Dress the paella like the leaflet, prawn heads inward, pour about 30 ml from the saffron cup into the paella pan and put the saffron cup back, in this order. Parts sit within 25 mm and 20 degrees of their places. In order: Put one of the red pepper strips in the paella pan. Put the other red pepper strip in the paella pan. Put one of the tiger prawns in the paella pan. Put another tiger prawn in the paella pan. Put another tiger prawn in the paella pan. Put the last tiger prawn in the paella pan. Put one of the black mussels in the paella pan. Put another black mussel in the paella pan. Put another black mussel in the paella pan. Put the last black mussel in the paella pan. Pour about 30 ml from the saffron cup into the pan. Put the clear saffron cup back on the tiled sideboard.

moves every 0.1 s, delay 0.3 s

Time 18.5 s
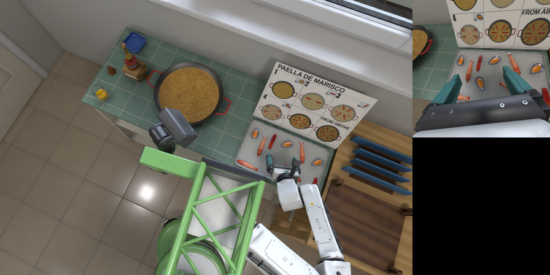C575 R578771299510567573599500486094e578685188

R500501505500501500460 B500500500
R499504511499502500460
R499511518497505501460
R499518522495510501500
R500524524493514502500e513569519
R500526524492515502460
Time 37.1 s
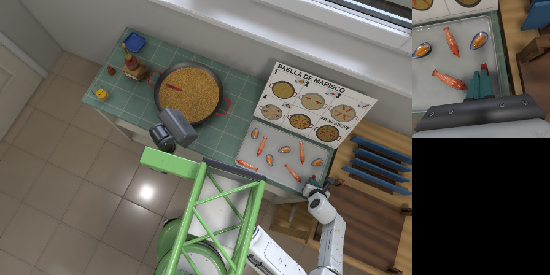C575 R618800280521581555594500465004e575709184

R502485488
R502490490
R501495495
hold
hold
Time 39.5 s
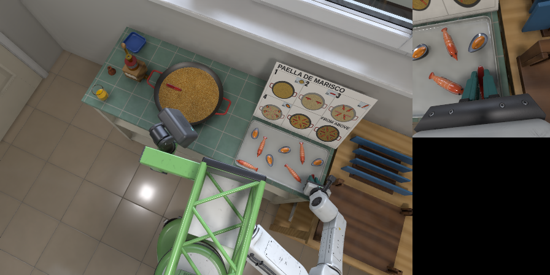C575 R620802281520581555594500466015e577711186

R500474500
R500479500
R500487500
hold
hold
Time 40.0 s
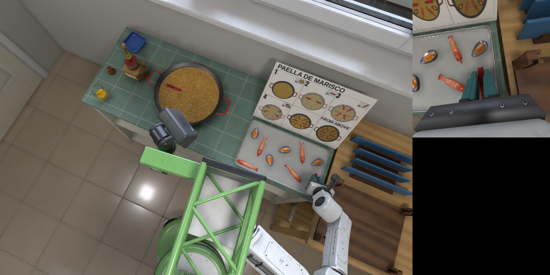C575 R620793281520581555594500466015e576704185

hold
R494498505
R486496511
R475494520500498500500
R467492528500495500500e517476520
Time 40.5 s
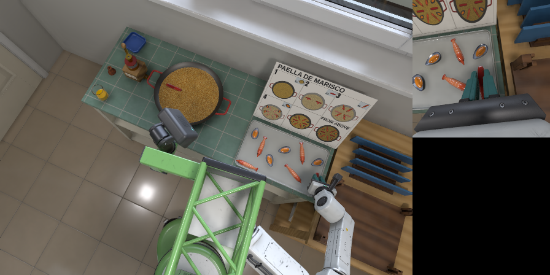C575 R620789281520581555594500466015e576702184

R459492534499492500500e519484525
R455492536499489500500e517492522
R454493537500486501500e517498523
R454494537500483501500
R453494537500482500500
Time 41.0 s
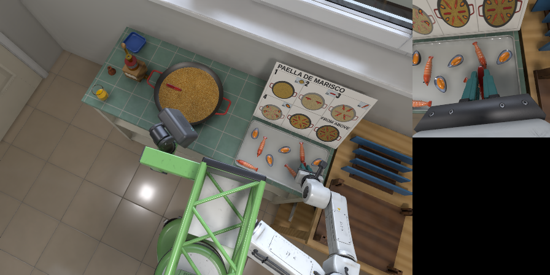C575 R606786292517581556596500472015e583692192

R453494536500481500500
R453495536500481500500
R453496536500481501500
R453496536500481500500
R453496536500481500500
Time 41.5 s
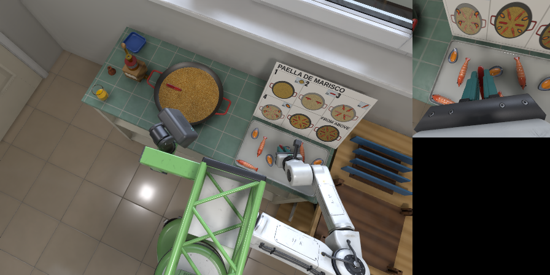C575 R580783313497581559600500505015e592693207

R453497536500481500500e514505555
R454497535500481501500e511502557
R454497535500481500500
R454497535501481500500
R453498535501481500500
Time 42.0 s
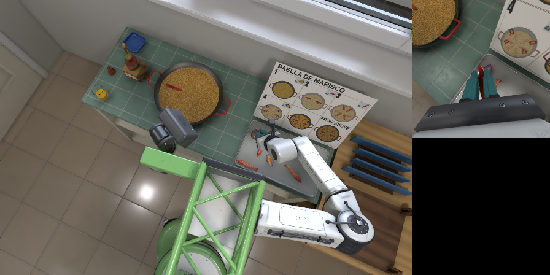C575 R557782330480581555594500535015e601696232

R454498534500481500500
R454499534500481500500
R455499535500481500500
R454500534500482501500
R455500534501482501500
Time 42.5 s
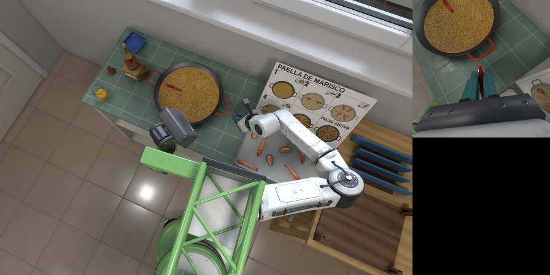C575 R530780350461581543574500568015e601700262

R455502534501484500500
R456505535500487500500
R458513533500490500500
R463520530501493500500
R474527521
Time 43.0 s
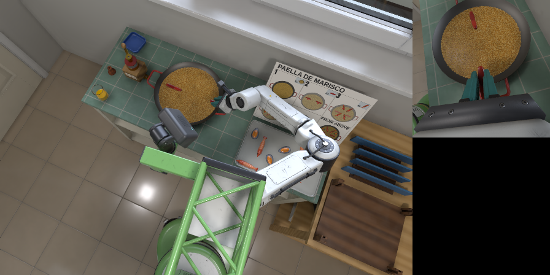C575 R506781368449581528549500587015e592709290

R486529511501499500500
R496524504
R499517501500500500519
R500510500
R500506500
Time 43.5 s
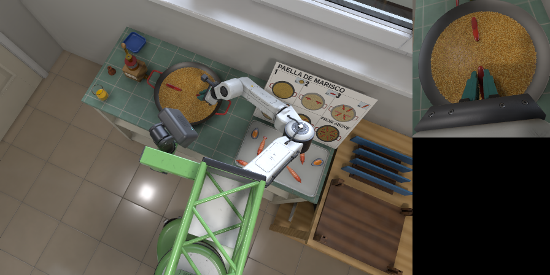C575 R492793379446581524540500591015e579720308

hold
hold
hold
hold
hold
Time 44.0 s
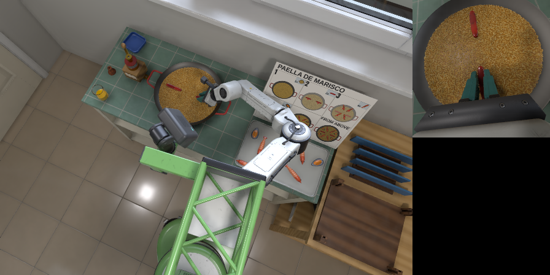C575 R492797379446581524540500591020e577724308

hold
R500500499
hold
R500500500
hold
R500498500
R500492499
R502485498
R507476491
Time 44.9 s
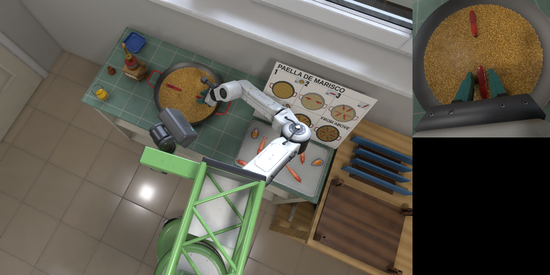C575 R492797379446581524541500591034e577724308

R512470481
R521474470500500499500
R527484461
R531492456499500499500
R531496454498500498500
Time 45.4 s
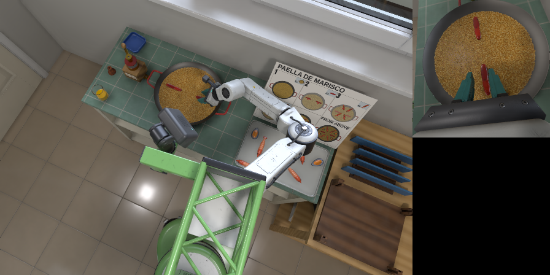C575 R495788375446581524541500591034e582717304

R531499454
R531500455499500498500
R531501455
R531502455499500498500
R532503454498500498500
